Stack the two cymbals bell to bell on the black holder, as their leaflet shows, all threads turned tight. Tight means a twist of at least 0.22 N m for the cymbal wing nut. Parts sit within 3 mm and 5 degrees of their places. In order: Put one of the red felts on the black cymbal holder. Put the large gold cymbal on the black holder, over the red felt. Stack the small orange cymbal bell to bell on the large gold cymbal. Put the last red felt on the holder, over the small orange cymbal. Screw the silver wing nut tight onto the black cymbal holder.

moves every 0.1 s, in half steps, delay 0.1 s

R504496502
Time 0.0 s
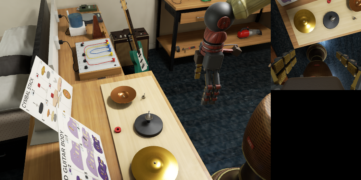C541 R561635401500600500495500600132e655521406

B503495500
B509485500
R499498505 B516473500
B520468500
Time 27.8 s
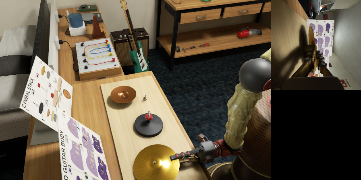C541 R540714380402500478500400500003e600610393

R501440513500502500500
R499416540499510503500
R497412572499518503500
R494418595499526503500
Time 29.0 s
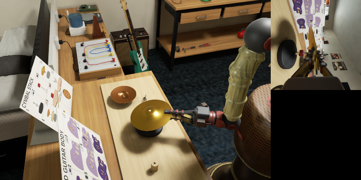C541 R537691426402501520499400500003e603586413

R503510512
hold
hold
hold
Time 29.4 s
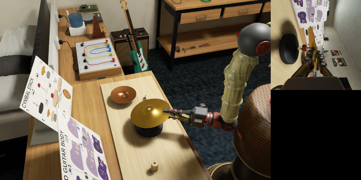C541 R536695431403501525500400500003e601591414

hold
hold
R498496501
hold
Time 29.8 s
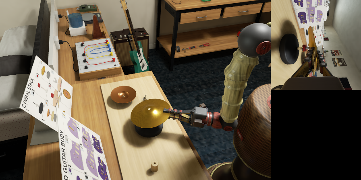C541 R536695431403501524500400500003e601591414

R501496502
hold
R504496502502500503500
R501496502
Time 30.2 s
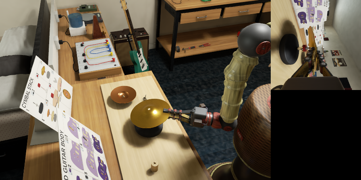C541 R536695431403500524500400500003e601591414

R501500502
R503506501
R505514501
R505518501499502503500
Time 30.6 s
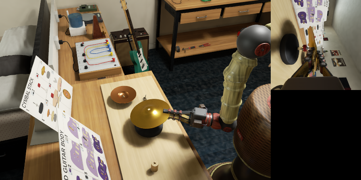C541 R536696431403500525500400500003e601592414

R503520501
R503524501
R501528502
R502530503
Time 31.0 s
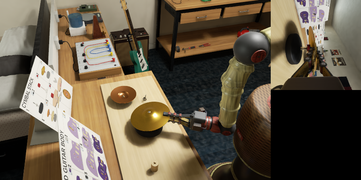C541 R536701430403499525501400500003e599598413

R502522503
R504510502
hold
hold
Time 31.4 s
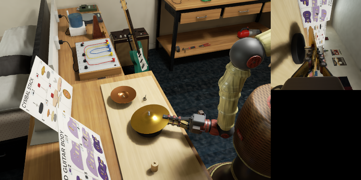C541 R536706431403499525501400500003e597603413

R504498500500500500516
hold
hold
hold
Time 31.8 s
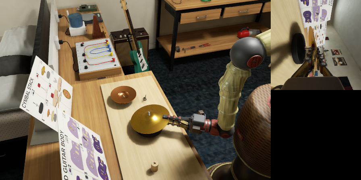C541 R536706431403500526500400500003e597602413

hold
hold
hold
hold
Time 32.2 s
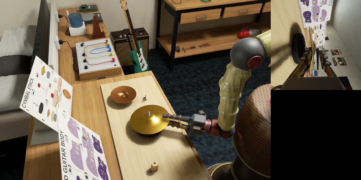C541 R537706430403499525501400500022e597603413

hold
R502496503
hold
hold
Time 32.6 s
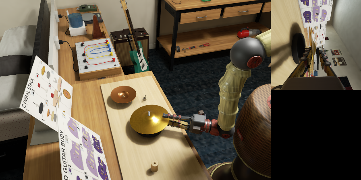C541 R537706431403499525501400500022e597603413

R501496502
hold
R503506501
R503524501
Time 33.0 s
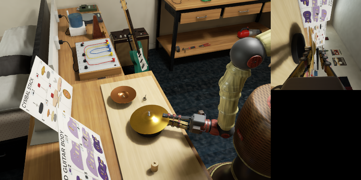C541 R536706431403499525501400500022e597603413

R520534498
R545524489
R569502494500498500500
R577476512501494497500
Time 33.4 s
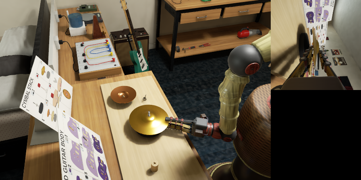C541 R542712429403499525501400500022e597609411

R556462539500490496500
R520464560500486496500
R492470572498484497500
R483474576498484497500
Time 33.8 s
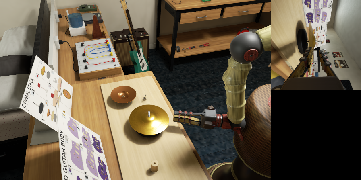C541 R550706437402502518498400500022e600603423

R475480578500482496500
R465484582500480493500
R454488591500478493500
R444492601500474493500e529474613
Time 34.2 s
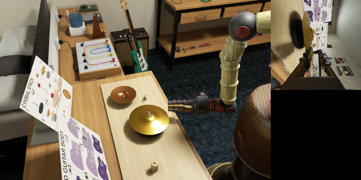C541 R544703453400506506494400500022e606596450

R438500610501472490500e525484607
R431504614501470490500
R428510609501470490500
R425514604502472492500
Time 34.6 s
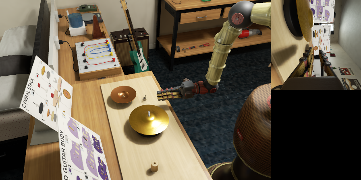C541 R531704474402511486489401499022e612593471

R422524596504476491500
R420534588503480493500
R423538570502486496500
R437538543502492496500
